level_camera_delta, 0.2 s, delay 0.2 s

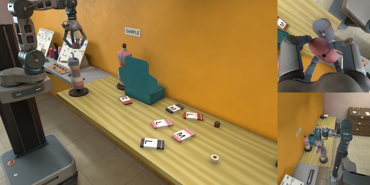R -424 302 1349, 0 100 0, -49 0 87, 108, tips 0 -62 157, 34 0 155, 0 65 158, -35 0 155. Base. Camera 634, 0 44 90, 100 1 0

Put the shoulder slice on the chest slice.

R489501455500499500485t500531494i474502489m499452489r529502487 B500500500
